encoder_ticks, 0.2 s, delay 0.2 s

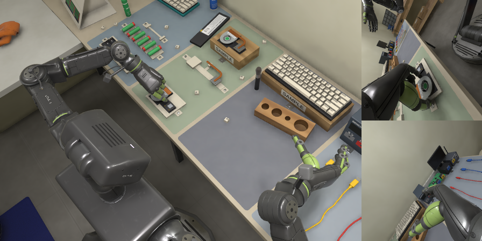R joints 47 60 -3 138 -129 93 -45, 456 -275 286, 76 60 -24, 56 -80 -24, 96, tips 15 -12 123, 21 106 124, 4 106 125, -13 107 122, -28 104 102. L joints 87 87 -88 112 122 -62 -86, 390 323 22, 33 -3 -94, 9 100 0, 44, tips 14 -7 124, 15 -87 125, 6 -44 66, -10 -42 57, -22 -41 51. Torso joints 282. Base. Camera 3 -397 1067, 29 46 -84, 72 -68 -12
2586,2729,2011,3623,576,3106,1533,96,15,-12,123,21,106,124,4,106,125,-13,107,122,-28,104,102,3033,3043,1044,3325,3434,1344,1075,44,14,-7,124,15,-87,125,6,-44,66,-10,-42,57,-22,-41,51,282,0,0,2048

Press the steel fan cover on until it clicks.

2586,2729,2011,3623,576,3106,1533,96,15,-12,123,21,106,124,4,106,125,-13,107,122,-28,104,102,3036,3045,1048,3328,3435,1339,1080,44,14,-7,124,15,-87,125,6,-43,74,-10,-40,66,-21,-40,58,282,0,0,2048
